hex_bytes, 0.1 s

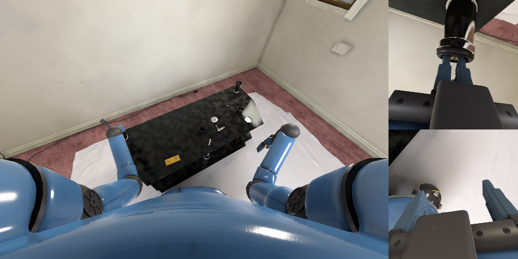R 450 748 312, 0 100 0, 100 0 0, 94. L -538 773 468, -46 71 53, -75 0 -66, 12. Base. Head 0 58. Camera 1318, 0 85 52, 100 0 0

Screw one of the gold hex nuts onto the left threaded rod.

800800800800800800000809800807800800800B67800800800800800
